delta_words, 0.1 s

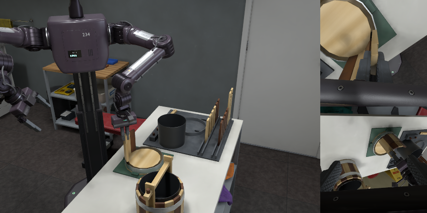R -477 562 1032, 47 82 32, 7 -40 91, 110. L -176 769 1199, 0 100 0, -92 0 -39, 9. Base. Camera 1778, -1 45 89, 100 1 0

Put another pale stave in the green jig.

R right 1 away 1 tipaway 0 L right 1 down 6 away 2 tipaway 0 close 9 B500500500
